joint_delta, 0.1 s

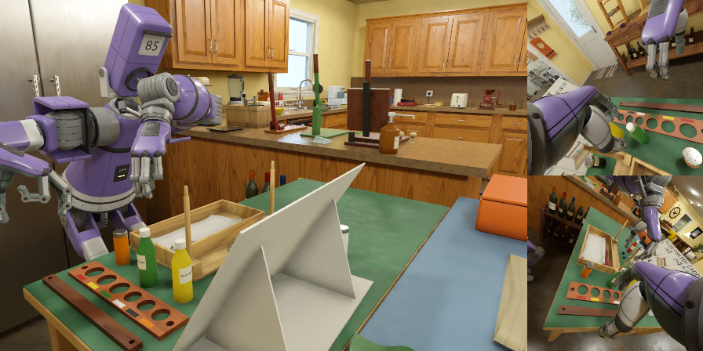R joints 115 76 -60 77 117 -94 -60, 479 -422 191, 0 1 -100, 39 92 1, 76, tips 15 1 124, 23 92 125, 6 92 125, -10 40 66. L joints 133 -11 -79 58 79 -69 25, 561 -235 209, -1 0 -100, -69 73 1, 42, tips 15 -19 125, 24 -75 125, 6 -75 125, -10 -40 66. Torso joints 323. Base. Camera 1182 -631 424, -60 76 -26, 78 62 1

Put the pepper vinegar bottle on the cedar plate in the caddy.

R508468497426489451420500t500500500i500500500m500500500r500500499 L504475463449538542457501t500500500i500500500r500500499 B500500500
